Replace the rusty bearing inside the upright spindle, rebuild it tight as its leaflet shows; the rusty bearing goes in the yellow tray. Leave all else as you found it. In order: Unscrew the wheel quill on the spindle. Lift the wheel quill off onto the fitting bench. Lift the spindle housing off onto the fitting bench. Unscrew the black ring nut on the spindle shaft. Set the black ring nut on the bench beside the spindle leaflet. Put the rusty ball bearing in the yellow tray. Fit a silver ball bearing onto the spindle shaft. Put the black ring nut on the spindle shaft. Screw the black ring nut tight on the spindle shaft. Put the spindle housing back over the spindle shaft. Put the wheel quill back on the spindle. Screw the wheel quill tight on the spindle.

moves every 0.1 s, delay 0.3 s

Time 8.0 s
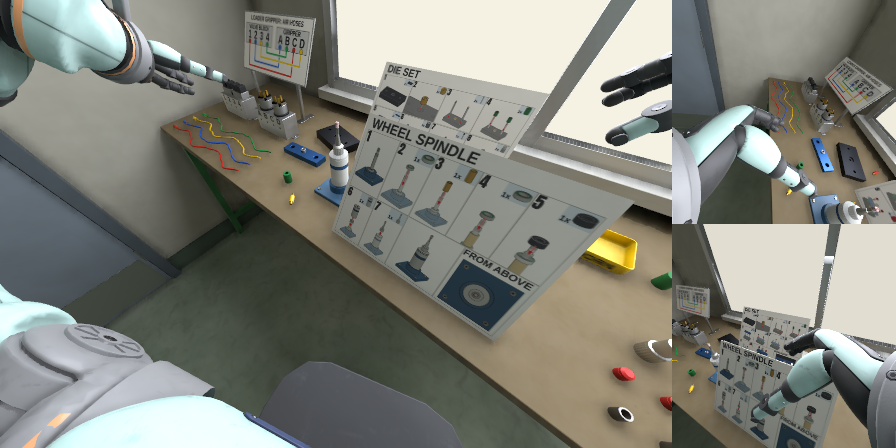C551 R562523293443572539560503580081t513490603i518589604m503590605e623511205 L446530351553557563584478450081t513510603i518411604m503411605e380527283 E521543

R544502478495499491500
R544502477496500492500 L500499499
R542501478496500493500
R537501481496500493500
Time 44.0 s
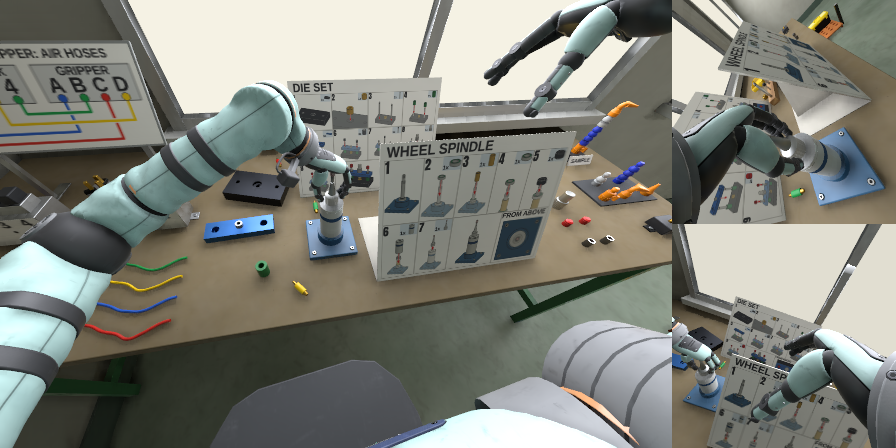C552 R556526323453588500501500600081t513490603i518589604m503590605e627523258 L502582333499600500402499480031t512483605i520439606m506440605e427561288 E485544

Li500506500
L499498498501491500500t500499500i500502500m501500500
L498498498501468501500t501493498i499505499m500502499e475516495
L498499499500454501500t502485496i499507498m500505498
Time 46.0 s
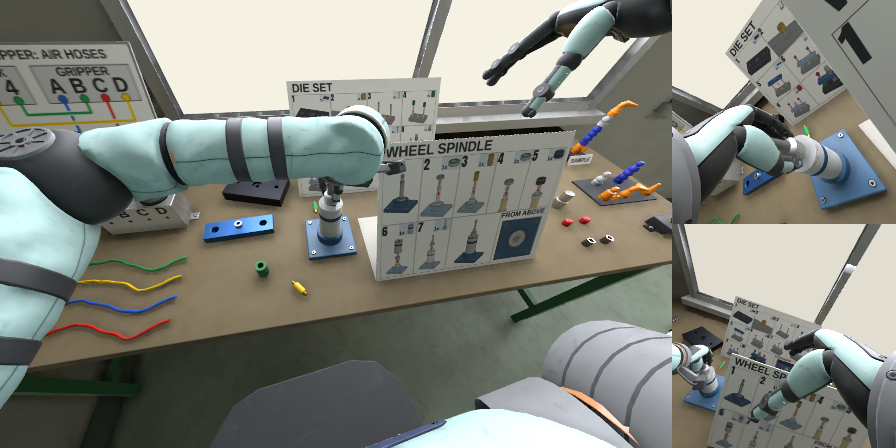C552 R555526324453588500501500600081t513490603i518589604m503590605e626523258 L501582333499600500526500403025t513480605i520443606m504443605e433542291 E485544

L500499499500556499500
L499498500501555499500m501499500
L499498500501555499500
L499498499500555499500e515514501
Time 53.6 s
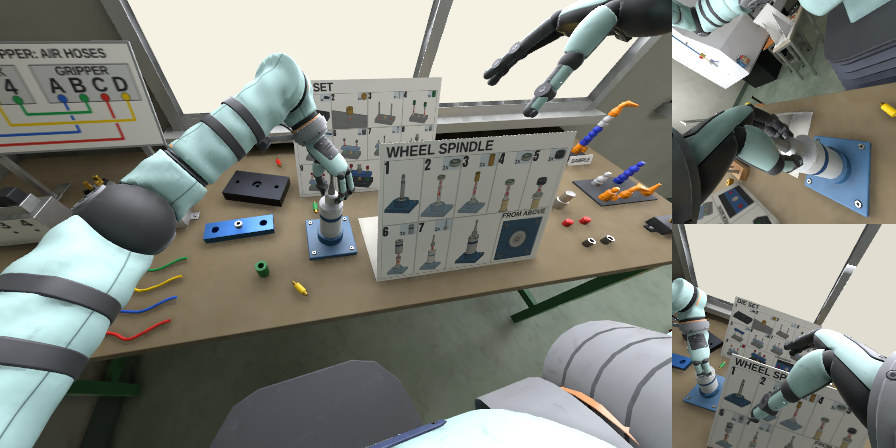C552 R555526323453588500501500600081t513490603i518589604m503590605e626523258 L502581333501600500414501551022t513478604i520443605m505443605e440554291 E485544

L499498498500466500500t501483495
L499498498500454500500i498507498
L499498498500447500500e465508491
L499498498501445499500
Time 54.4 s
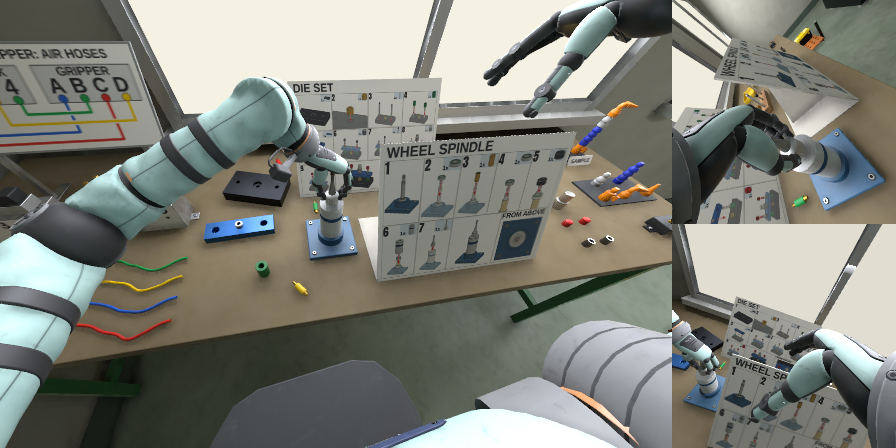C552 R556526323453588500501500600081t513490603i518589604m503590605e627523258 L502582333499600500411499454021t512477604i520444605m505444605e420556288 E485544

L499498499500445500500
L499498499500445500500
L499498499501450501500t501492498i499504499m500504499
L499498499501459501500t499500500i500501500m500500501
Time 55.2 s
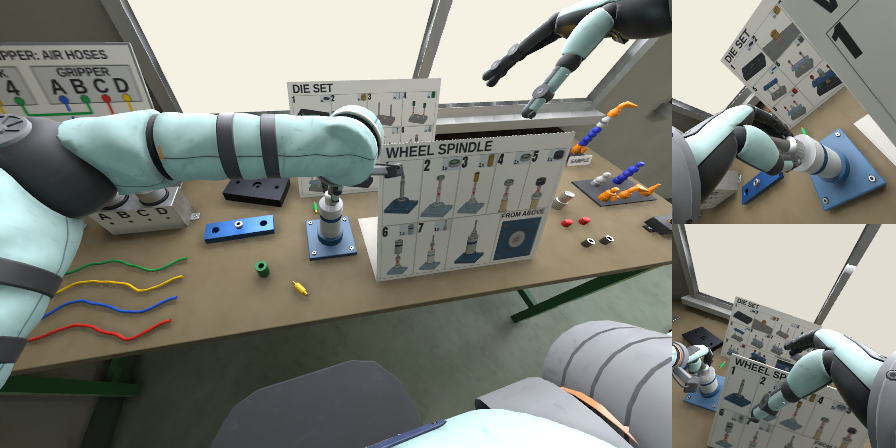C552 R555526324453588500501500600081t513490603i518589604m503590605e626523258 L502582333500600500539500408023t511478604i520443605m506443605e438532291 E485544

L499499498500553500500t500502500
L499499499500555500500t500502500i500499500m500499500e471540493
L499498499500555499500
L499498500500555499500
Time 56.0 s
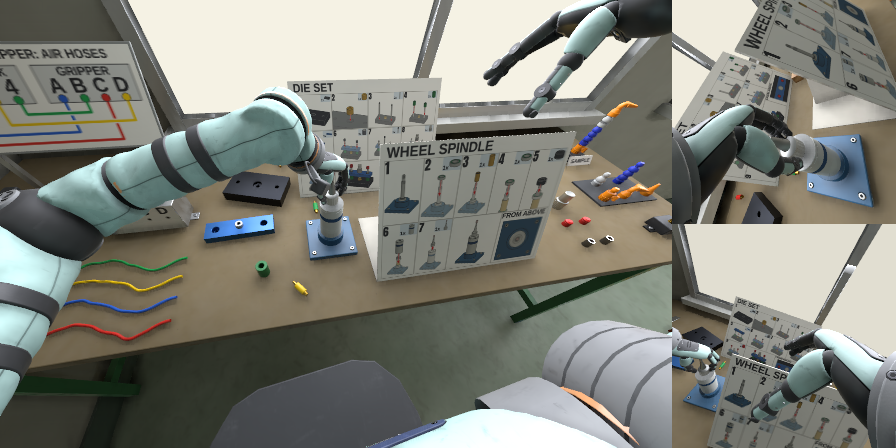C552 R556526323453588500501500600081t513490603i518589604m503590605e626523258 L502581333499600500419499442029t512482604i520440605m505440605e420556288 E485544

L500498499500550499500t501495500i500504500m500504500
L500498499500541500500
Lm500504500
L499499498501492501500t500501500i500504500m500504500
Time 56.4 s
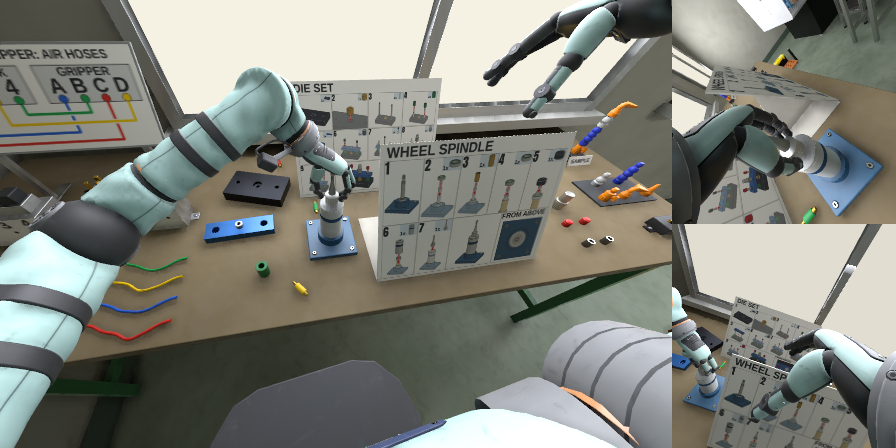C552 R556526323453588500501500600081t513490603i518589604m503590605e627523258 L502581333500600500402500520030t512482604i520439605m505439605e433557290 E485544

L498499498501468501500t500496499i500501500m500501500
L498498498500453501500t501488497i499504499m500503499
L498498499500447500500t502482495i499506498m499506497
L499498499501445499500t502483495i499508498m499508497e472498493
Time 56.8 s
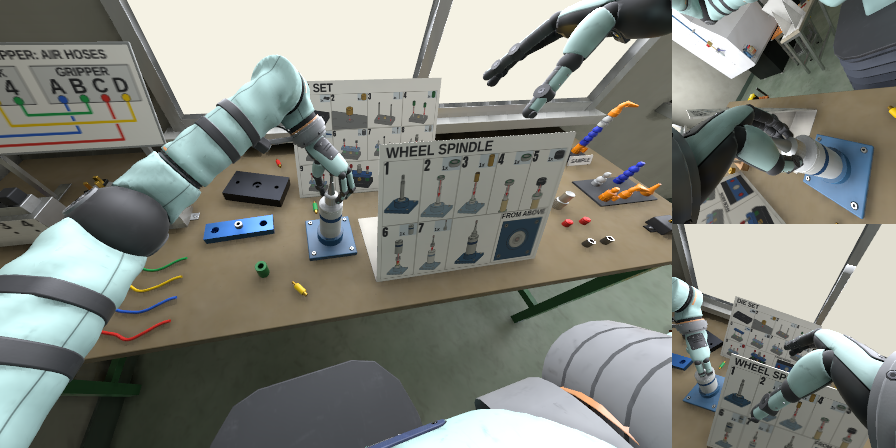C552 R555526323453588500501500600081t513490603i518589604m503590605e626523258 L502581333500600500405500532024t513480605i520444605m506443605e432557290 E485544

L500498499501445499500t501484495i499509497m499509496
L500498499500445499500m500509497
L500498499500445500500t501484495
L500498499500445500500i498508498
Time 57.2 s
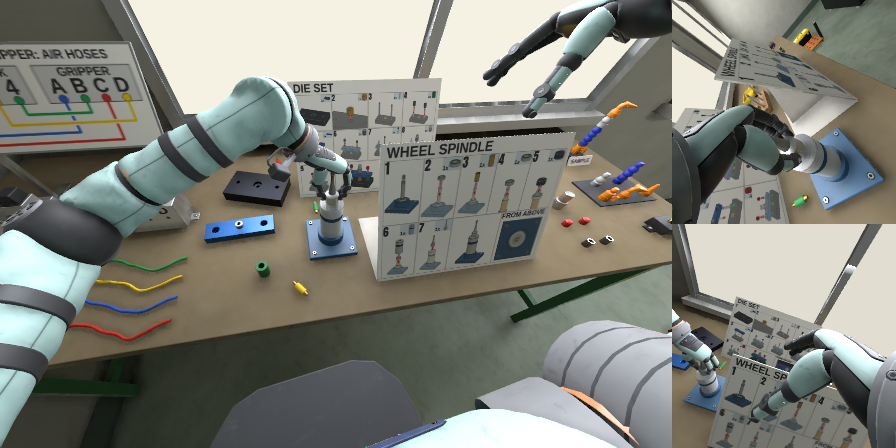C552 R556526324453588500501500600081t513490603i518589604m503590605e627523258 L502582333499600500411499454021t513476604i521443605m505443605e420555288 E485544

L499498499501445500500e528470508
L499498499501445500500
L499497499501451500500t501492498i499504499m500504499
L499497499500459500500t499500500i501500500m500501500
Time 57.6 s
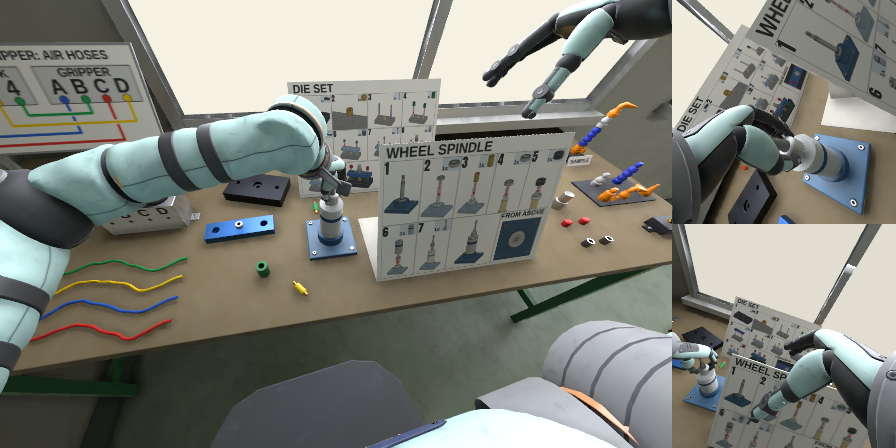C552 R556526324453588500501500600081t513490603i518589604m503590605e626524258 L502582333499600499474499403020t512477604i521444605m505444605e426542290 E485544

L498497499500480500500t500501500i500499500m500499500
L498498499500508500500t500501500i500498500m500498500
L498498498500532500500t500501500i500498500m500497500
L499499498500546500500t500501500i500498500
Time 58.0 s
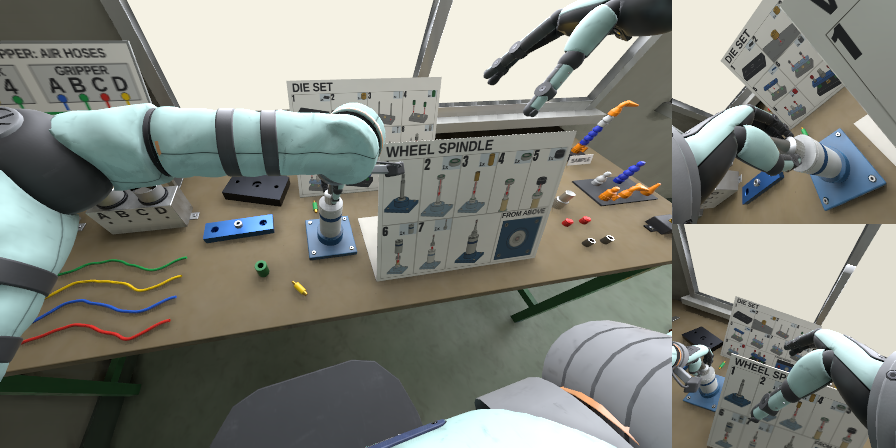C552 R555526323453588500501500600081t513490603i518589604m503590605e626523258 L502581333500600500539500408023t512478604i521444605m505443605e438530290 E485544

L499499499500553499500t500501500i500498500
L500499499500555499500
L500498499500556499500t500502500
L499498499500556499500
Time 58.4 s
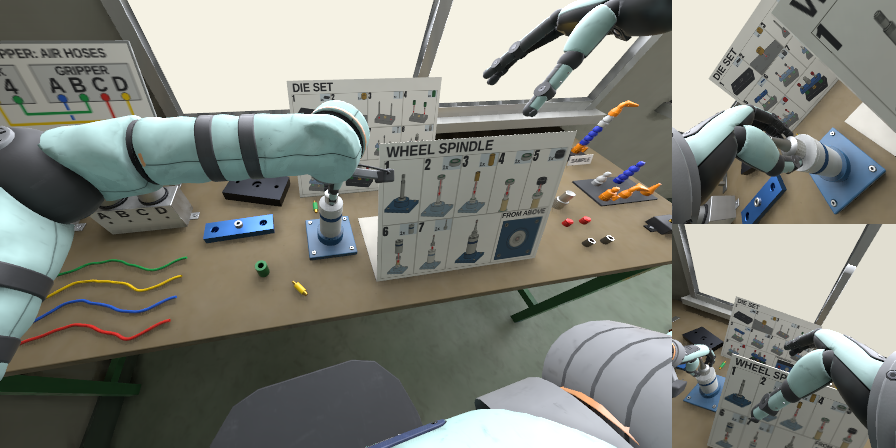C552 R555525323453588500501500600081t513490603i518589604m503590605e626523258 L502581333499600499489499401027t513480604i521441605m505440605e425543290 E485544

L499499499501555499500m500499500
L499499499500555498500i500499500
L500498499499555499500e526511505
L500498499500554499500
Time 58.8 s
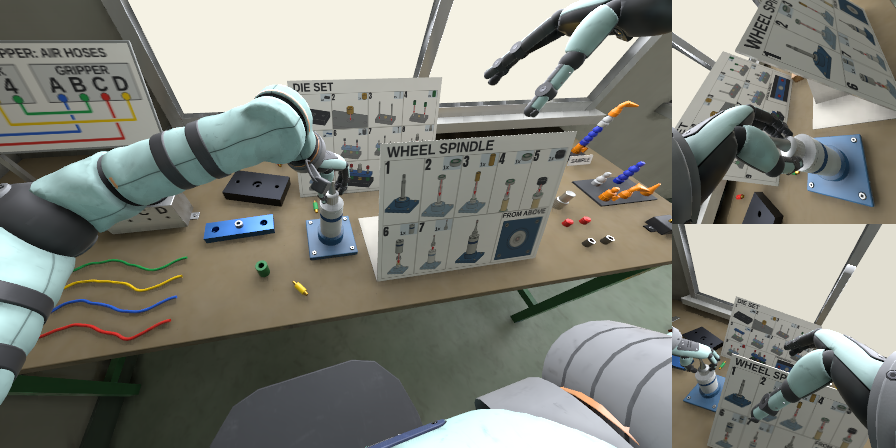C552 R556525323453588500501500600081t513490603i518589604m503590605e626523258 L502581333498600500419498442029t513481604i521440605m505440605e420555288 E485544

L500499499500550499500t500495500i499504500m500505500
L500498499500541500500
L500498498501527500500t500495500i500504500m500505500
L499498498501512500500t500501500i500504500m500501500
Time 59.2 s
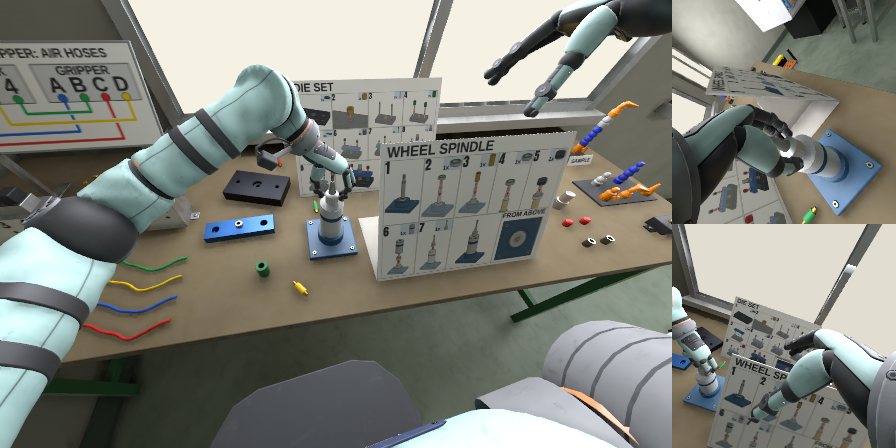C552 R556526323453588500501500600081t513490603i518589604m503590605e626523258 L502581333500600500402500520030t513482604i521439605m505439605e433556290 E485544

Lt500493498i500502499m500502499
Lt501487497i499504499m500505498
Lt501483495i499506498m500507497
L500498498500492500500
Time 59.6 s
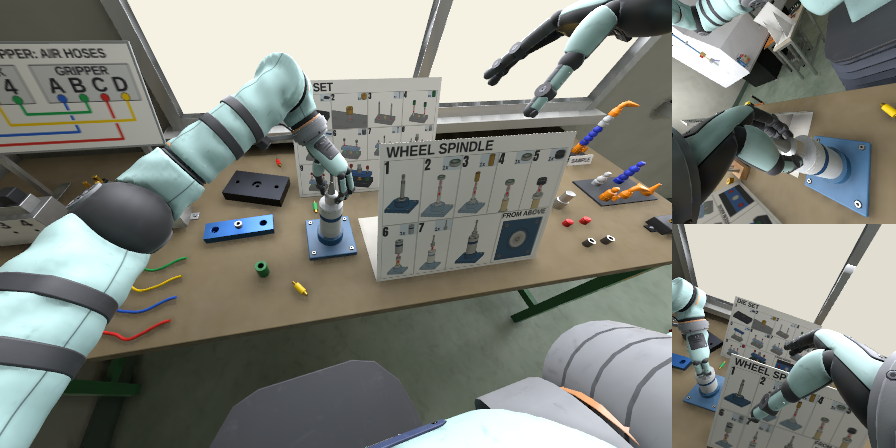C552 R555526323453588500501500600081t513490603i518589604m503590605e626523258 L502581333501600500414501551024t513480605i520443605m505443606e440553291 E485544

L500498498500479500500i499508498m500508497
L499498498500466500500t501488497i499506499m500506498
L499498498500454500500
L499498499500447500500t502486496i499507499m499507498
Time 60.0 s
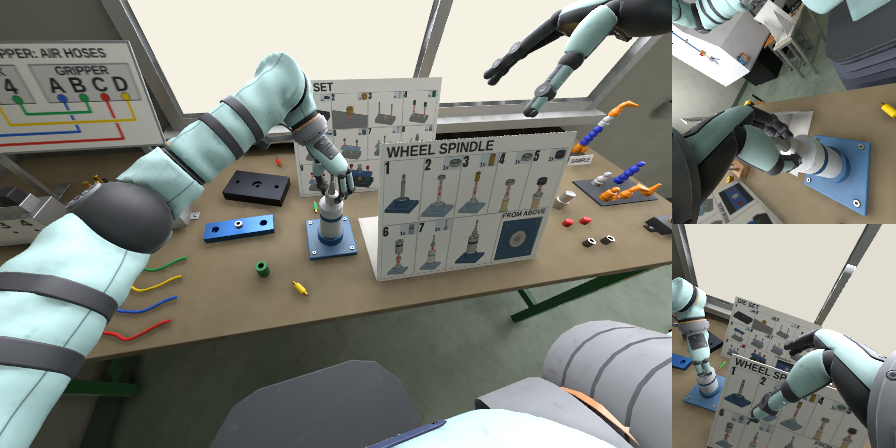C552 R555526323453588500501500600081t513490603i518589604m503590605e626523258 L502581333500600500410500543021t513477604i520443605m505444605e435555291 E485544

L499498499500445500500t502484495i499508498m499508497
L499498498500446499500t502483495e482488496
L500499499501446499500
L500498499500445500500
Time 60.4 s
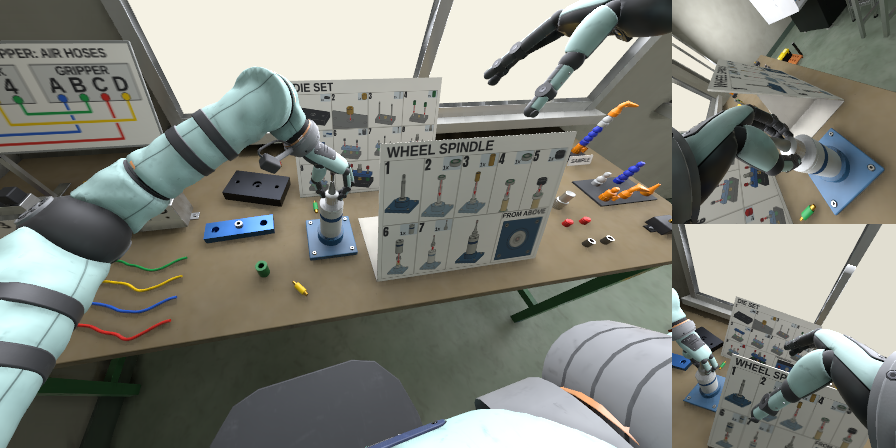C552 R556525323453588500501500600081t513490603i518589604m503590605e627523258 L502581333499600500404499473021t512477604i520443605m505444605e421555288 E485544

L499498499500445500500
L500498499501445500500
L499498499501445501500
L499498499500450501500t502491498i499504499m500504499
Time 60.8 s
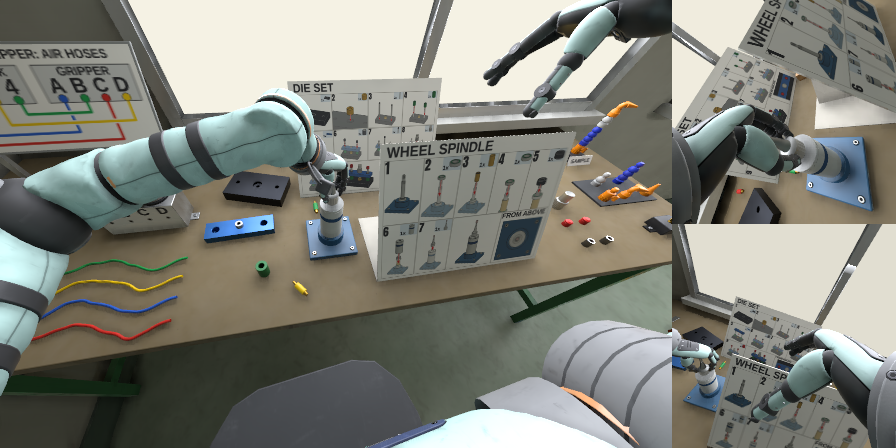C552 R556526324453588500501500600081t513490603i518589604m503590605e627523258 L502581333500600499454499411021t512477604i520444605m505444605e422544289 E485544

L499498500500459501500t501500500i500501500m500501500
Lt500501500i500499500m500499500
L499498499501508501500t500501500i500498500m500498500
L498498499500531501500t501501500i500497500m500498500
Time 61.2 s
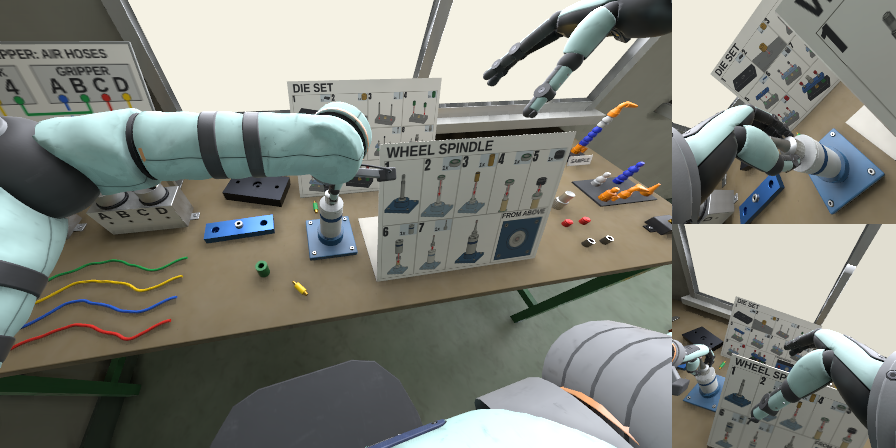C552 R555526324453588500501500600081t513490603i518589604m503590605e626523258 L502581333501600499529499404022t512478604i520444605m505444605e437530290 E485544

L498499498500545500500t501502500i500497500m500497500
L498499498500553500500i500498500m500498500
L499499499500555500500t500502500e468541494
L499498499500555500500
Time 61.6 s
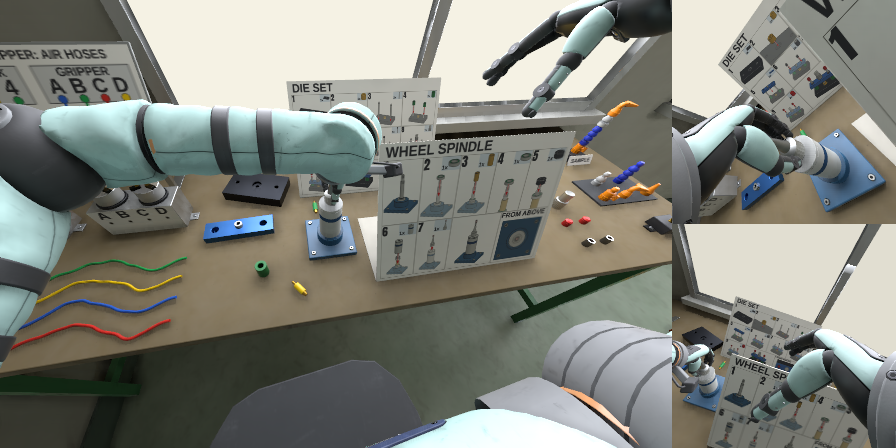C552 R555526324453588500501500600081t513490603i518589604m503590605e626523258 L502581333500600499509499400026t512480604i520441605m505442605e428537290 E485544

L499499500501555499500
L499499500500555499500m501499500
L499499500500555499500i500499500
L500498499500555499500t501500500
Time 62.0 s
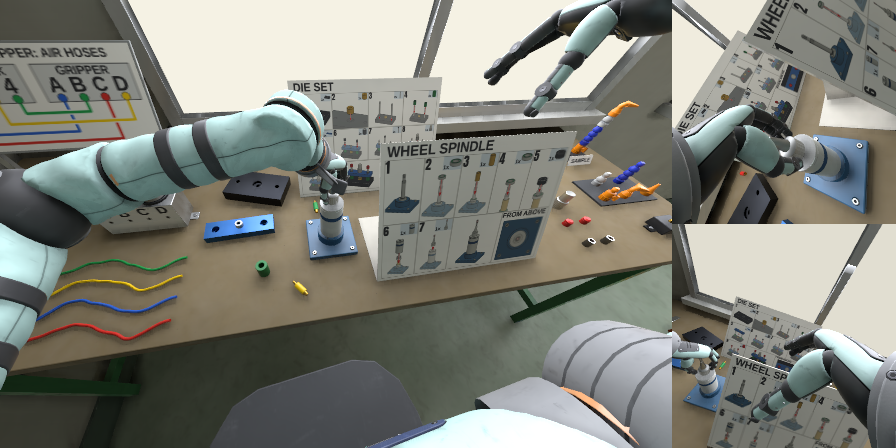C552 R556525323453588500501500600081t513490603i518589604m503590605e627523258 L502581333499600500433499426030t512482604i520440605m505440605e419551288 E485544

L500498499500555500500
L500498499500550500500t501495500i500505500m500505500
L500498498500540500500t500495500i500505500
Lt500495500i500505500
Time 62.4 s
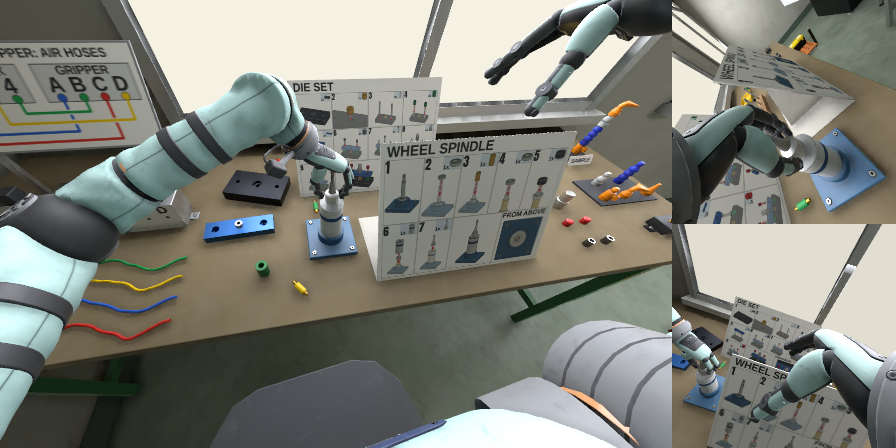C552 R556525323453588500501500600081t513490603i518589604m503590605e627523258 L502581333500600500400500500031t512482604i520439605m506439605e428555290 E485544

L499498498500492500500t500499500i500501500m499500500
L498498498500469501500t500493498i500502499m500502499
L498499498500454501500t501486496i499505498m500505498e465510492
L499499499500447500500t502482495i499508498m500508497
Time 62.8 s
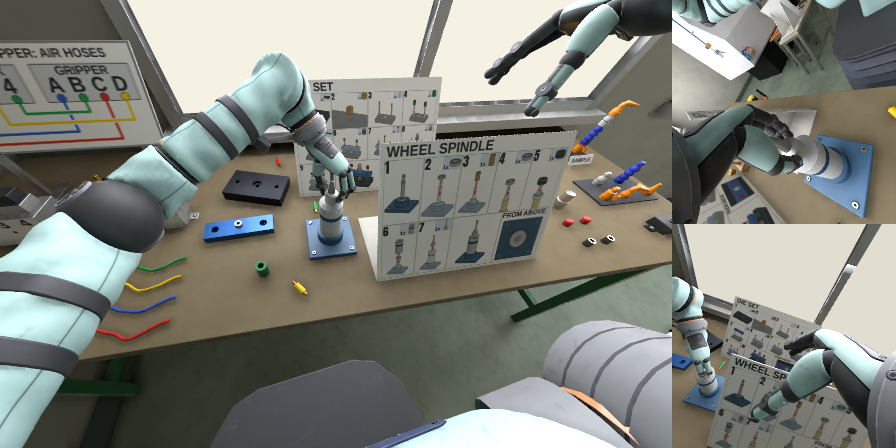C552 R555526323453588500501500600081t513490603i518589604m503590605e626523258 L502581333500600500409500542024t513480605i520443605m506443605e435553291 E485544

L499498499501445499500t503484495
L500498498501445499500i499509498m499508497
L500498498500445500500e494479500
L500498499500446500500
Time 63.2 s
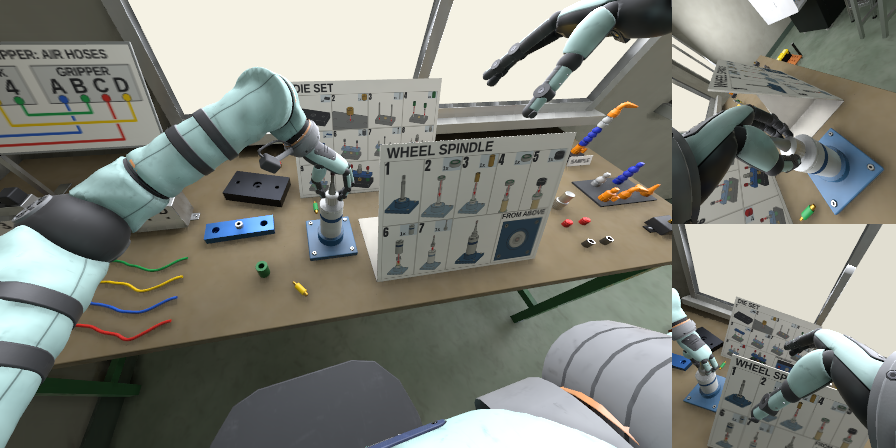C552 R555526324453588500501500600081t513490603i518589604m503590605e627523258 L502581333499600500403499474021t512477604i520443605m506444605e420554288 E485544

L500498499501445500500
L500498499501445500500
L500498499500445500500
L499498499500450501500t501492498i499504499m500504499
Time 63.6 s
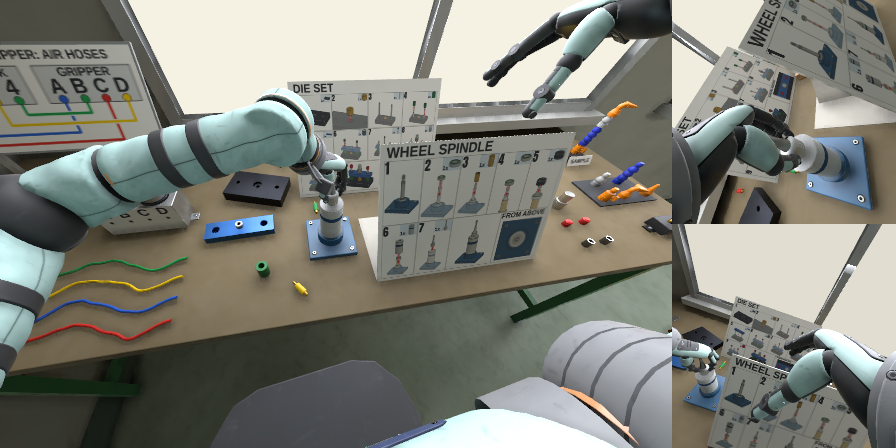C552 R556526324453588500501500600081t513490603i518589604m503590605e627523258 L502581333500600499454499411021t512477604i521444605m505444604e422543289 E485544

L499498499501459502500t501500500i500499500m500501500
L499497499t500501500m500499500
L499497499501508501500t500501500i500498500m500498500
L498498499500531500500t501502500i500498500m500498500
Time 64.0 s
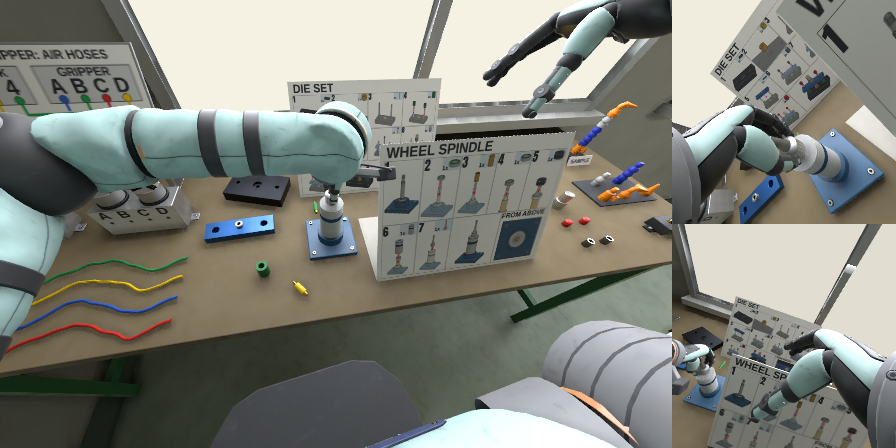C552 R555526324453588500501500600081t513490603i518589604m503590605e626523258 L502581333500600499529499404021t512478604i521444605m505444605e438529290 E485544

L498499499499546500500i500497500m500498500
L499499499500553500500t500502500i500498500
L499499499501555499500t500501500
L499498499500555499500t500501500m500499500
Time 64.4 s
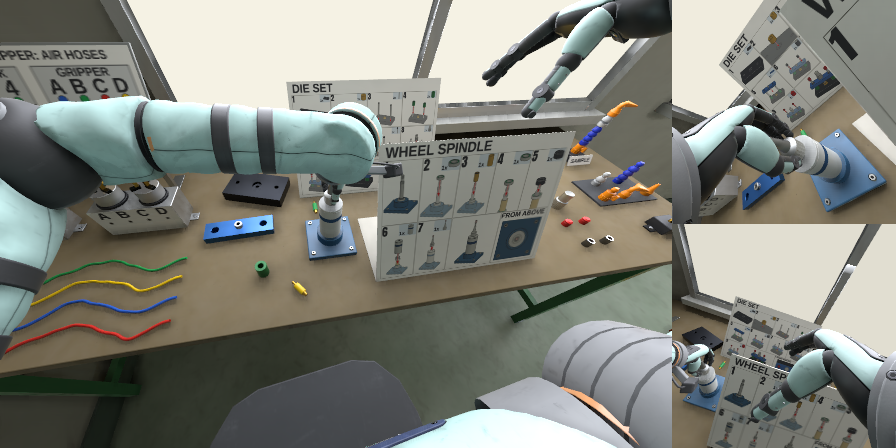C552 R555526324453588500501500600081t513490603i518589604m503590605e626523258 L502581333500600499509499400026t512480604i521441605m505442605e428536290 E485544

L499498499500555500500t500501500
L499499499500555500500i499499500m500499500
L499499500500555499500e514523503
L500499500500555499500
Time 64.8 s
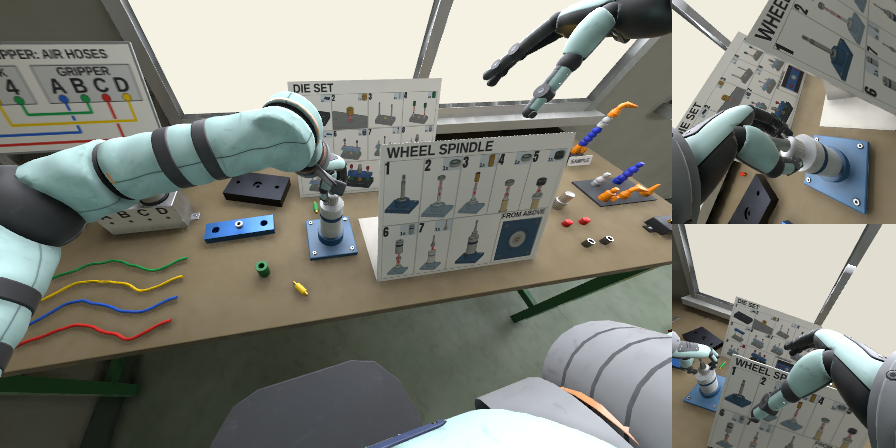C552 R556526324453588500501500600081t513490603i518589604m503590605e627523258 L502581333499600500433499426029t512481604i521440605m505440605e418550288 E485544

L500499499500555499500m501499500
L500498498500549499500t500496500i500504500m501504500
L500498498500540500500
L500498498500527501500i500504500
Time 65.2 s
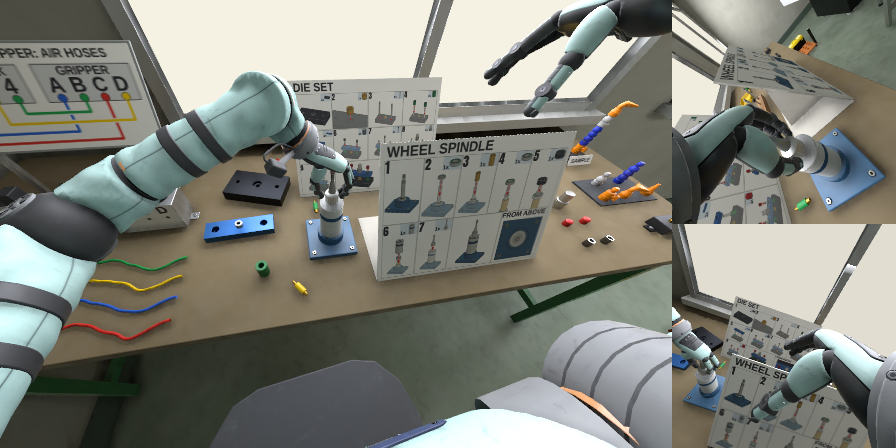C552 R556525323453588500501500600081t513490603i518589604m503590605e627523258 L502581333499600500400499500030t512482604i520439605m505440605e428555290 E485544

L499498498500512501500t500499500i500505500m500504500
Lt500496500i500501500m500501500
Lt501489498i499504499m499504499
L499499499501500500500t501483495i499506498m499507497
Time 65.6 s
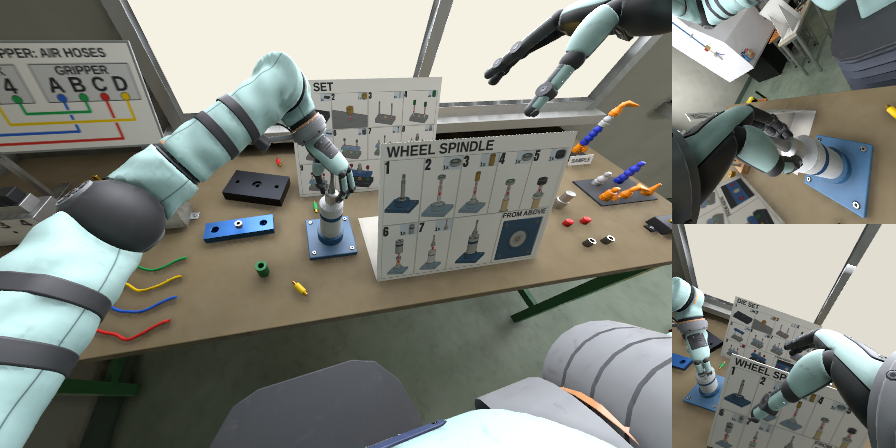C552 R556525323453588500501500600081t513490603i518589604m503590605e626523258 L502581333501600500413501550025t513480604i520443605m506443605e439552291 E485544

Lt501483495i499507498
L499498498500500500500t500485496i499508498m500508497
L500498498500493500500t500489497i499507498m500507498
L500498498500480500500
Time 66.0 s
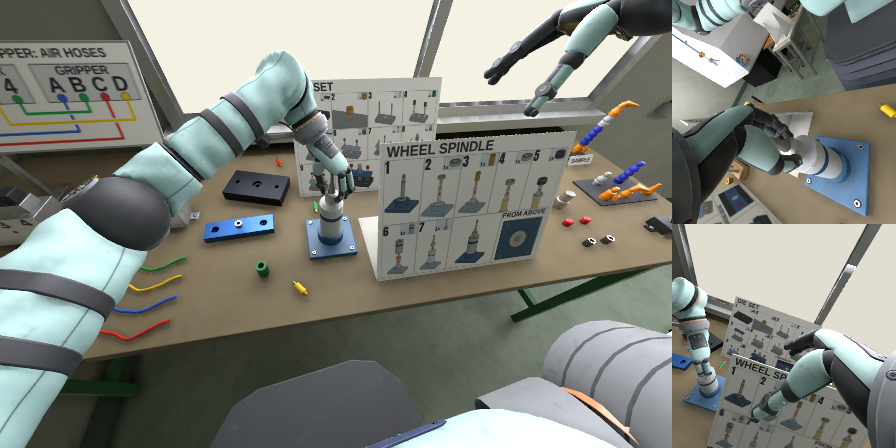C552 R555525323453588500501500600081t513490603i518589604m503590605e626523258 L502581333501600500414500551022t513477604i520443605m505444605e439552291 E485544

L499498498500466500500t500488497m500506498
L498498499500454500500t500486496m500506498
L498498499500447500500t501484496m500507498
L499498499500445500500t502483495i499508498m500508497
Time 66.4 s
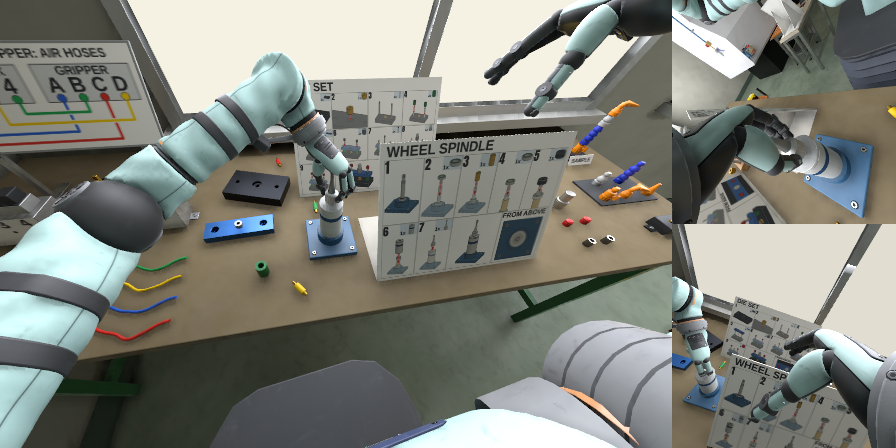C552 R556525323453588500501500600081t513490603i518589604m503590605e626523258 L502581333500600500405500531021t513478604i520444605m505444605e431554290 E485544

L499498499500445499500t502483495m500509497e482484495
L499498499501446499500
L499498499501446500500
L499498499500445500500
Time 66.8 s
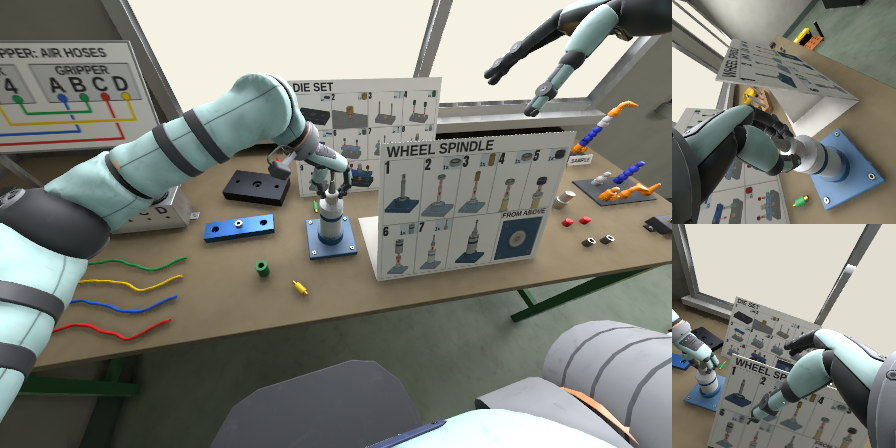C552 R556525323453588500501500600081t513490603i518589604m503590605e627523258 L502581333499600500411499454021t512477604i520444605m505444605e418550288 E485544

L500498499500445500500
L500498499500445500500
L499498499501450500500t501491498i499504499m500504499
L499498499501459500500t501500500i500499500m500500501
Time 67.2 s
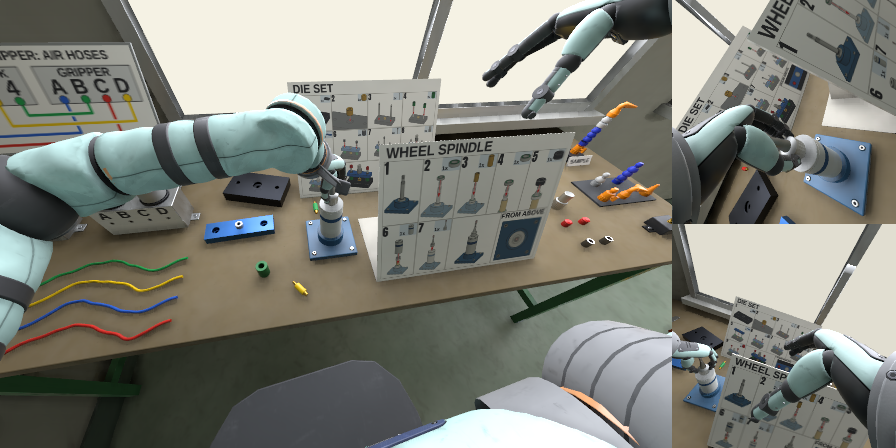C552 R555526324453588500501500600081t513490603i518589604m503590605e626523258 L502581333500600499473499404021t512477604i520444605m506444605e425537290 E485544

L499498499500477500500t500501500m500499500
L499498499500500501500t501501500i500498500m500498500
L498499499500523500500t501501500i500497500m500498499
L499499498499542500500t501502500i500497500m500497500
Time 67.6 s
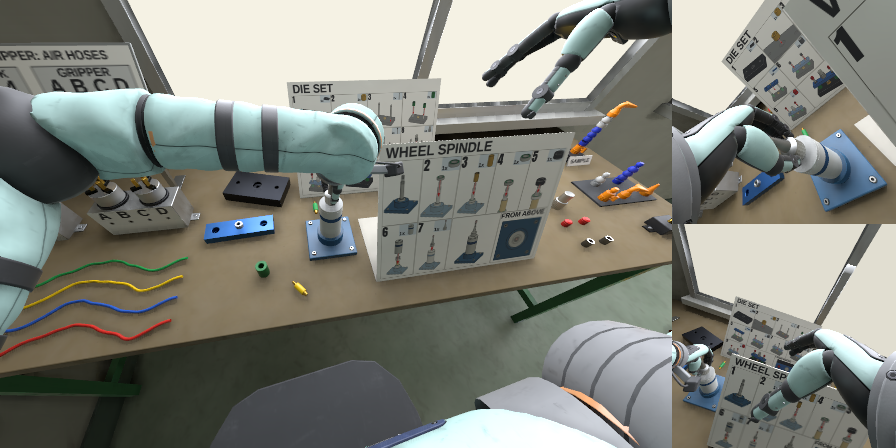C552 R555526324453588500501500600081t513490603i518589604m503590605e626523258 L502581333500600500539500408023t511479604i520444605m506443606e439526290 E485544

L499499498499552500500t500502500m500497500
L499498499500555499500
L499498499500556499500i500499500
L499499499500556499500e482537495
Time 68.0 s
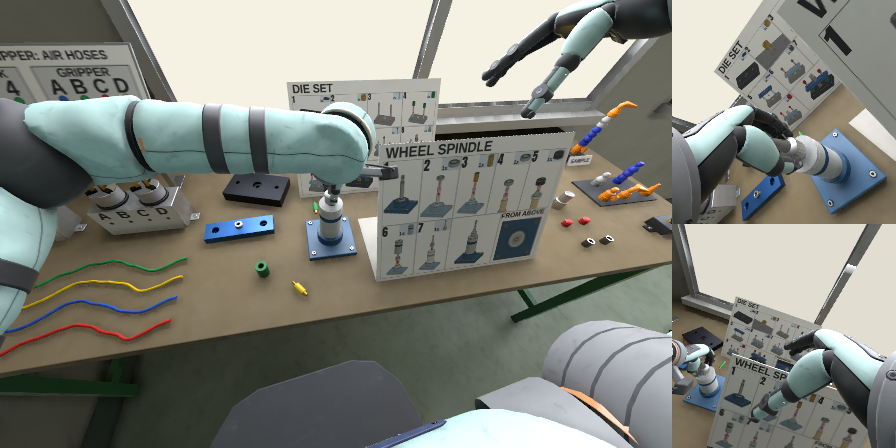C552 R555526324453588500501500600081t513490603i518589604m503590605e626523258 L502581333499600499498499400028t512481605i520441605m506441605e427536290 E485544

L499498499501547499500t501494500i500504500m500506500
L499498499501533498500
hold
L500499499500495499500t500497499i499501500m500501499
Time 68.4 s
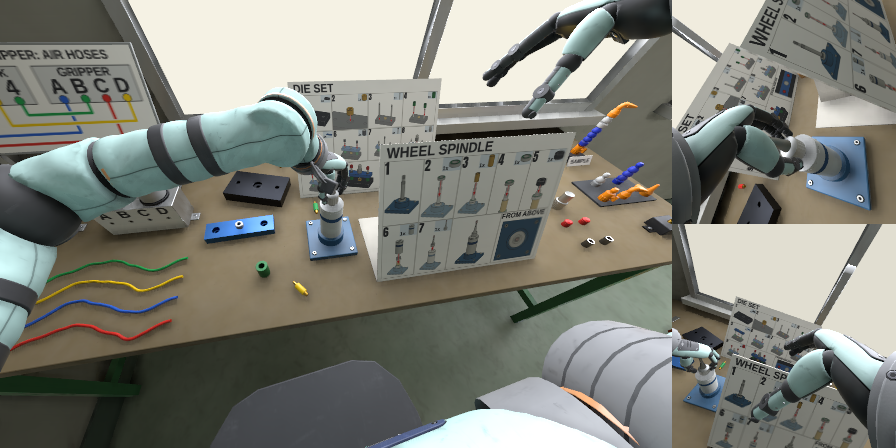C552 R556526324453588500501500600081t513490603i518589604m503590605e627523258 L502581333499600500426499433030t512482605i520440605m506439606e418550288 E485544

L500498498500476500500t501491497i499504499m500504498
L499499498500458500500t501484495i499506498m499506497
L500498498500448500500t503482495i499508498m499508497
L500498499500446500500i499508498m499509497
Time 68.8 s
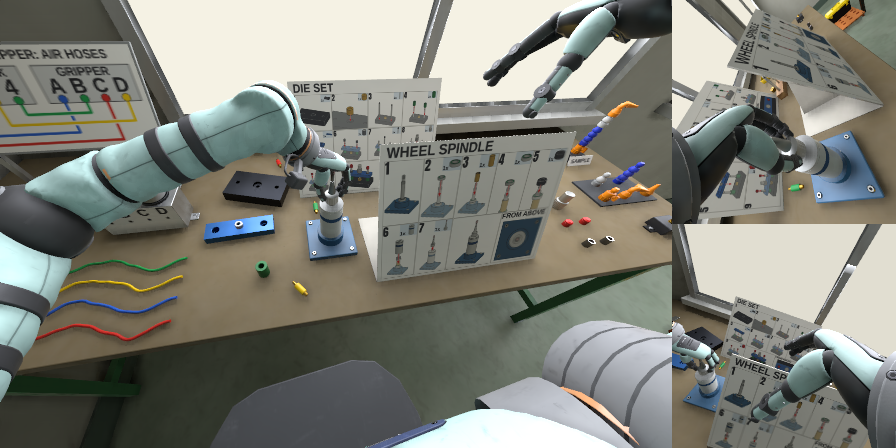C552 R556526323453588500501500600081t513490603i518589604m503590605e626523258 L502581333500600500419500441024t512479605i520443605m506443605e418549288 E485544

L500498499500445500500
L500498499500445500500m500508497
L500497499501452501500t501491498i499504499m500504499
L500497499501466501500t500499500i500499500m500499500
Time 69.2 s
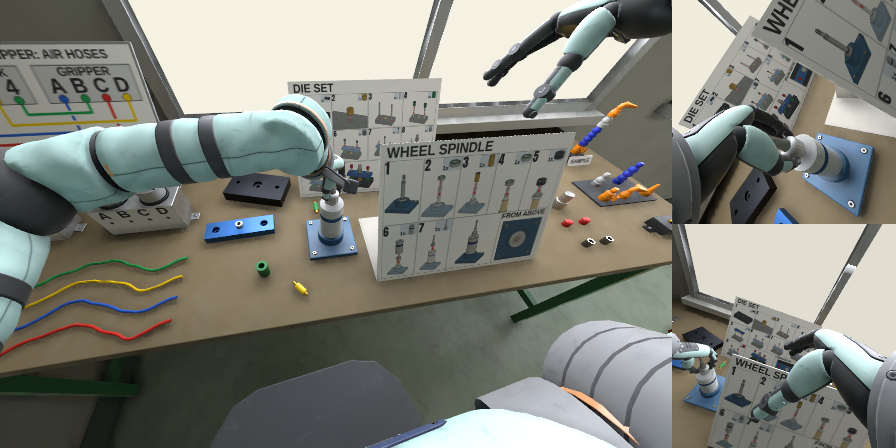C552 R556526324453588500501500600081t513490603i518589604m503590605e627523258 L502581333500600499482499402021t512477604i520443605m505444605e427535290 E485544

L499497499501488501500t500501500
L499498499500512501500t501501500i500498500m500498500
L499498499500532500500t501502500i500498500m500498500
L498499499500546499500i500497500m500497500
